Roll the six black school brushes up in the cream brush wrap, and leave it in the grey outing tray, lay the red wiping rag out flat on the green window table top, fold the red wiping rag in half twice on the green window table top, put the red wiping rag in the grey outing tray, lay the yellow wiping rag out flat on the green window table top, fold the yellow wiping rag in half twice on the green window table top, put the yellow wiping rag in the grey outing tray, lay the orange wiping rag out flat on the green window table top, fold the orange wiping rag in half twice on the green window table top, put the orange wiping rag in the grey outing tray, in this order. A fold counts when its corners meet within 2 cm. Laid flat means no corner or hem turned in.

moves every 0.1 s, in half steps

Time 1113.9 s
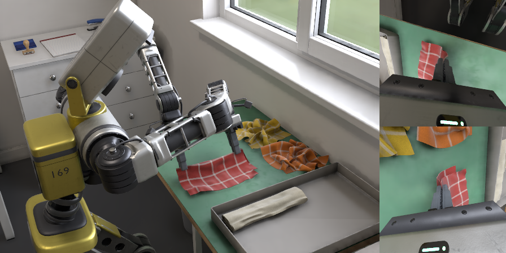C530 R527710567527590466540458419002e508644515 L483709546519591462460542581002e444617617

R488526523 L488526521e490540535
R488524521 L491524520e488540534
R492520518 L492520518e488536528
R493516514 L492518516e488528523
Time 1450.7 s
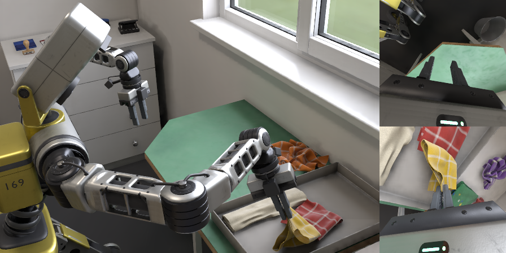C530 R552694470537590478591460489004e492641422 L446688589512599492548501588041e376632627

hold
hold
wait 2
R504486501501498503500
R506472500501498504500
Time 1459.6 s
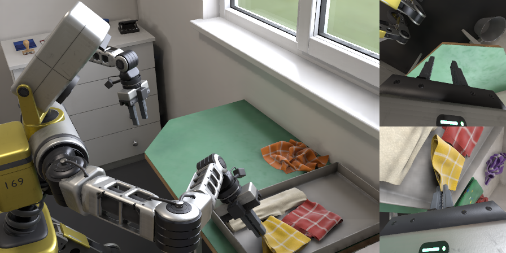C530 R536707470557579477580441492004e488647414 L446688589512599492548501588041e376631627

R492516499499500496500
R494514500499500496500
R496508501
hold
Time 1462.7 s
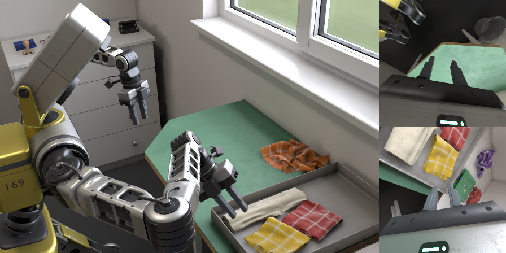C530 R522689470558578477579439492026e485642410 L446688589512599492548501588041e376632627

hold
B509500500
B524500500
B540500500
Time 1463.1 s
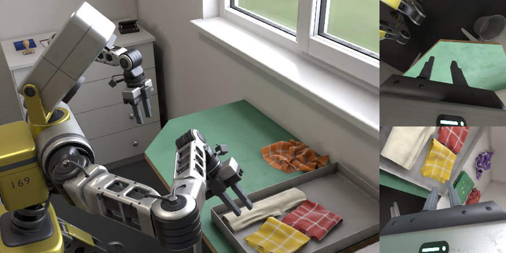C530 R527689472559578477578438492026e488642412 L451688592512599493548501588041e379632629

B550500500
B552500500
B547500500
B535500500
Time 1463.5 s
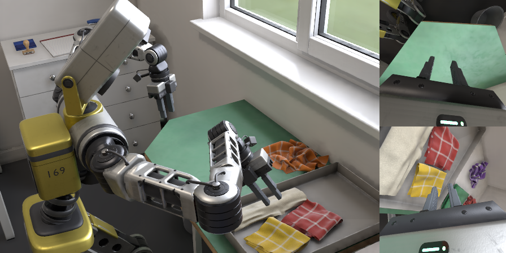C530 R547689482558578477579439492026e507642422 L470689602512599492548501588041e398632638

B519500500
hold
hold
hold
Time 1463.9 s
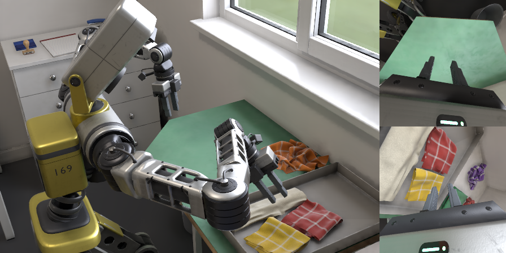C530 R549689483558578477579439492026e512642424 L472688603512599492548501588041e402632640

hold
hold
R500500500500498500500
R500502494500490506500
R500506487500482513500
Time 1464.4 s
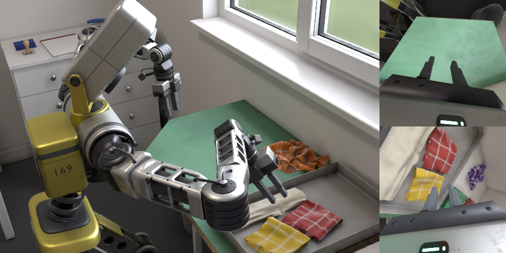C530 R549689483558579478580440495026e510642423 L473688603512599492548501588041e402632640

R499510483501480515500
R498512480501478515503
R500512477501478515500
R499514472502478513500
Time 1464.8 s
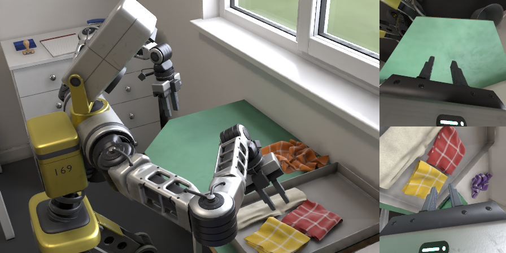C530 R549691478551585487586449508029e504645415 L473688603512599492548501588041e402632640

R499516472502478513500
R499518472499478515500
R500520470499478515500
R498522470501478515500
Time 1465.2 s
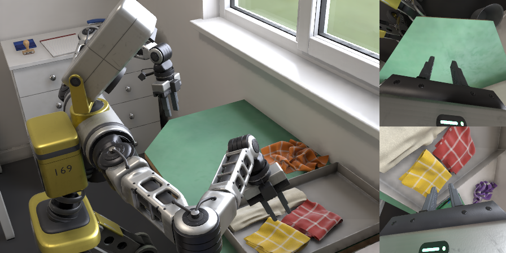C530 R549695472544590495588458522029e496648408 L473688603512599492548501588041e402632640

R498522470501478515500
R497522472499478515503
R497524472499478515500
R496524473501478515500
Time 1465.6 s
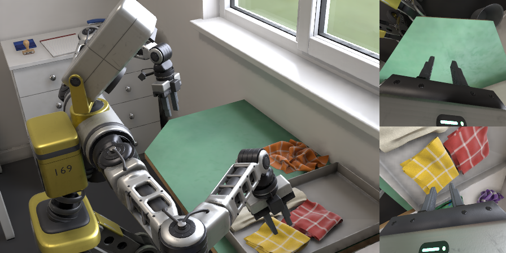C530 R548700466534594502587468536032e490650404 L473688603512599492548501588041e402632640

R498524476501478515500
R498522480499478515500
R497520484499478515500
R496520486501478515500
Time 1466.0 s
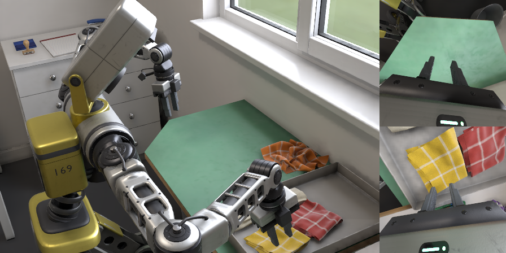C530 R547705462522597507583477550032e488651403 L473688603512599492548501588041e402632640

R498518487501478515503
R499514491500480513500
R499508496499486508500
hold
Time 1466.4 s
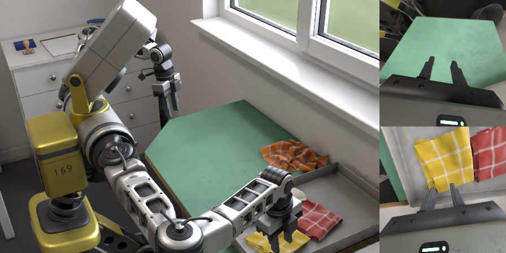C530 R547708460512599510577484562035e489651404 L473688603512599492548501588041e402632640

hold
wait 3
R494510498
R489520494
R491524495
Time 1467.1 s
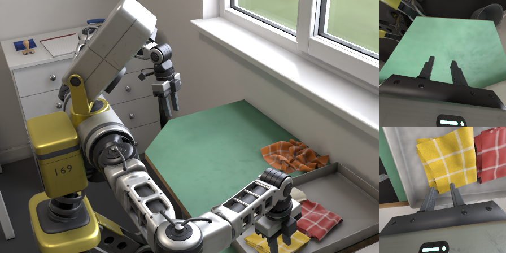C530 R546710459512599509577485562035e488651403 L473688603512599492548501588041e402632640

R498524499
R500522500
R500518500501500498500
R500514500
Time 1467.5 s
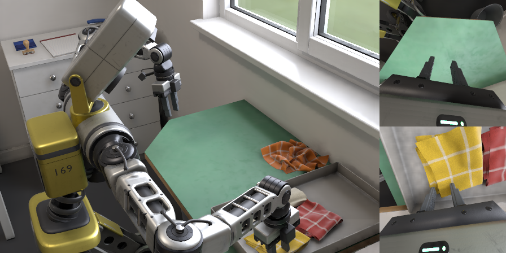C530 R546714459513599510577484562034e488651403 L473688603512599492548501588041e402632640

R500512500
hold
R499508497501500503496
R498502499502500501500
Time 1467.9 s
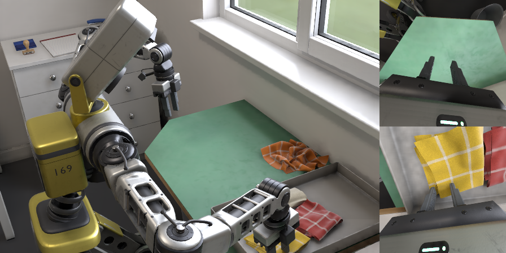C530 R546716459513599510577484562033e488651403 L473688603512599492548501588041e402632640

R497502497501500498494
R497502497501500496500
R497502497503500497497
R497502497503500497500
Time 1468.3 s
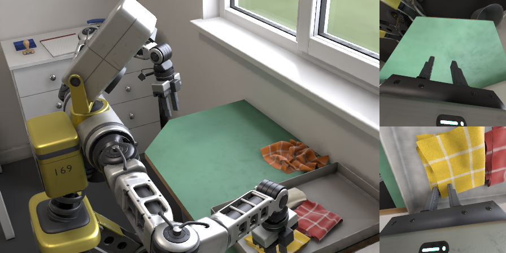C530 R545716458514598511577482561024e486652402 L473688603512599492548501588041e402632640

R497502497503500497500
hold
R498502499501500498500
hold
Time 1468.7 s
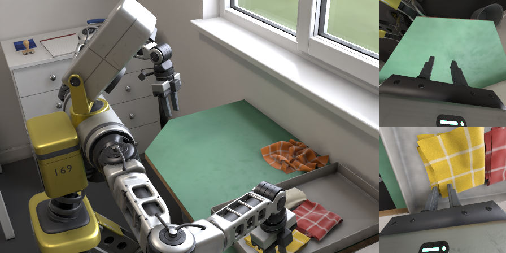C530 R545716458516598513576479561023e485652401 L473688603512599492548501588041e402632640

hold
R498504499496500505500
R498504499492500510500
R500506500491500514500
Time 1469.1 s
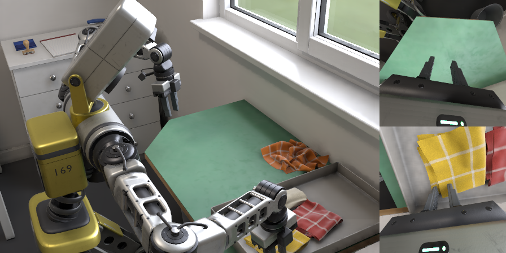C530 R545716458513599510577483562023e486651402 L473688603512599492548501588041e402632640

R500504500492500512500
R500504500493500508500
R501504498497500503496
R499502497
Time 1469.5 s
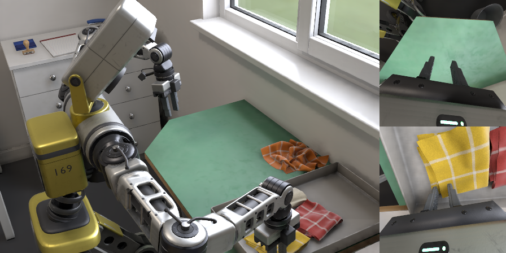C530 R545716458507600506578491562020e490651404 L473688603512599492548501588041e402632640

R497502497500500500497
hold
R498502499500500500497
R497502497
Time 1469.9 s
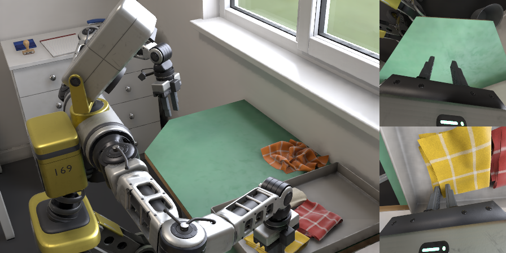C530 R544716458507600506578491562014e490651404 L473688603512599492548501588041e402632640

R497502497501500498500
hold
hold
hold
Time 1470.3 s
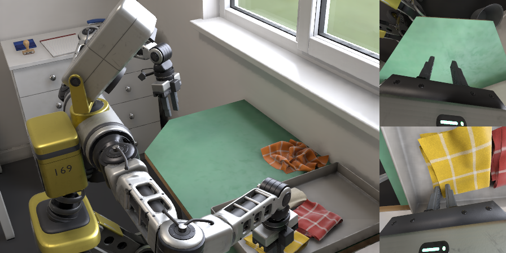C530 R544716457508599506578490562014e489651404 L473688603512599492548501588041e402632640

R498496499
R498490499
R498480499
R497474501
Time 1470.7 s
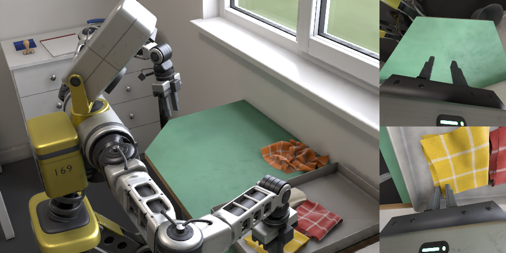C530 R543713457508600506578490562014e488651403 L473688603512599492548501588041e402632640

R499470502
R501468503
R506466506
R511468510
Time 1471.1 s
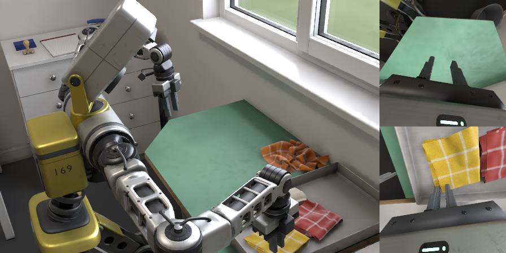C530 R544707458508599506578490562014e488651403 L473688603512599492548501588041e402632640

R519472513
R523476512
R525482513
R523488512
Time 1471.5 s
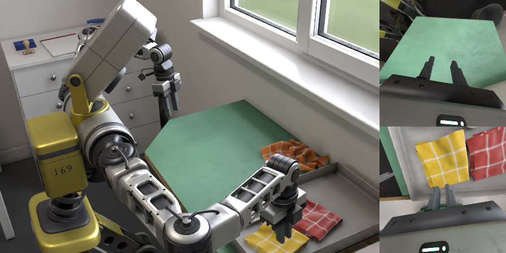C530 R549702461508600506578490562014e493649406 L473688603512599492548501588041e402632640

R514494509
hold
R500500500
hold
R499500502500498500503
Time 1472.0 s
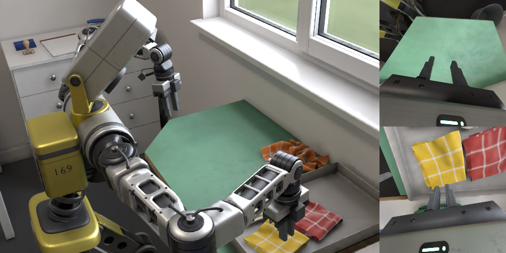C530 R550702462508600506578490562014e495649407 L473688603512599492548501588041e402632640

R500490513499490502500
R499478527497482503503
R502474537494478504500e531480526
R501476540494476504503e534476531
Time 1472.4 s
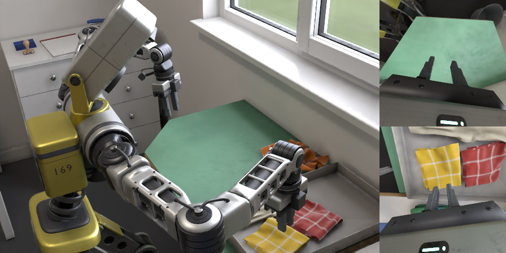C530 R550697468505600504569494572023e499647410 L473688603512599493548501588041e402631640

R502478545494476504500
R503482547494476504500
R503488552496476505500
R502494556496476505505
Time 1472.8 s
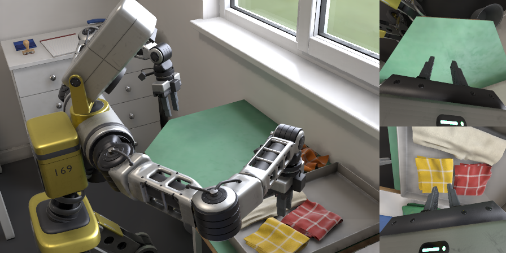C530 R550694478501600501555499584028e507643418 L473688603512599492548501588041e402632640

R505496561497474503500
R506500568497472501503
R507502578500470500500
R506502587500468500500
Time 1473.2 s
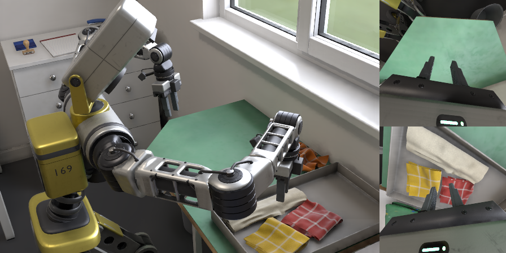C530 R552694493500600499536501593031e515640429 L473688603512599493548501588041e402632640

R509502592500468500500
R511502597503468499505
R513504599503468499500
R511506599500470500500
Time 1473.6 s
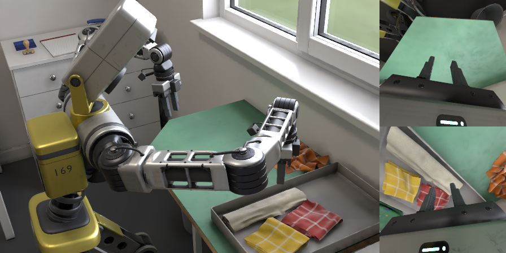C530 R554695514500600500513500599036e523639446 L473688603512599493548501588041e402632640

R511506597500470500500e522494592
R511506592501468498500
R510506584501468498500
R508506577500470500500
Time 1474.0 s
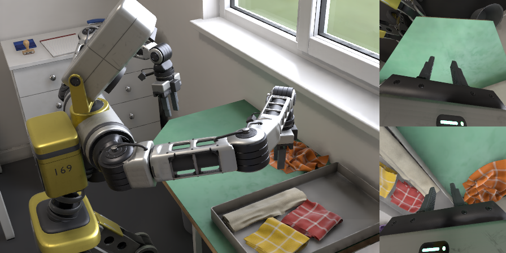C530 R556696533500600499490501599036e526639466 L473688603512599493548501588041e402632640

R506508570502476501500
R506512563503484499500
R505520559501488498500
R505524559501488498500
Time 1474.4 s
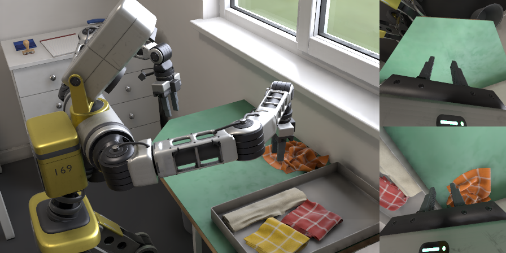C530 R557699547500600500478500597036e525641480 L473688603512599493548501588041e402632640

R504528556500486500500
R505532553500486500500
R505536548501486498500
R503538546501488498500
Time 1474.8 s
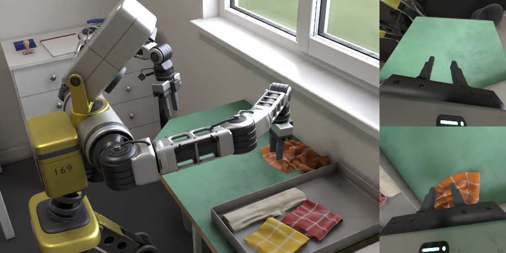C530 R558706558500600500468500595036e522646494 L473688603512599493548501588041e402632640

R503540541500488500500
R502538539500488500500
R502524524
R501508509
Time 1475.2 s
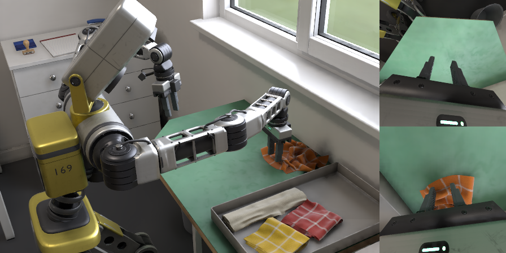C530 R558713564500600500462500592036e518651505 L473688603512599492548501588041e402632640

hold
hold
R499512497
R495524496
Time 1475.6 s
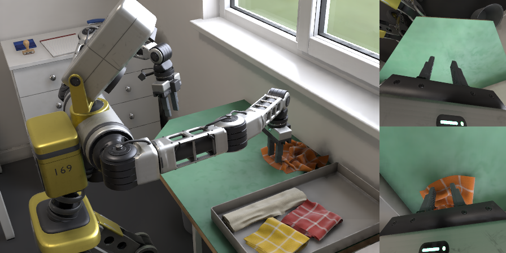C530 R558714564500600500462500593036e518652504 L473688603512599492548501588041e402632640

R495526496500498500500
R496520499
R500514500
R500512500
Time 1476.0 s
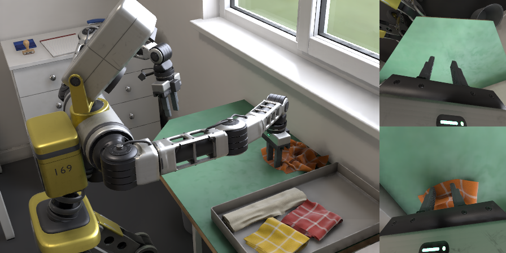C530 R557718563500600500461500592036e518654503 L473688603512599492548501588041e402632640

hold
hold
R500506500500500500497
hold
hold
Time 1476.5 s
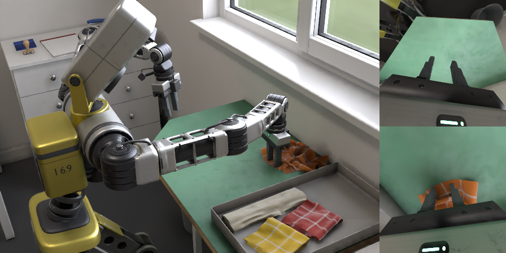C530 R557718564500600500461500592033e518654504 L473688603512599492548501588041e402632640

hold
R500506500500500500494
hold
hold
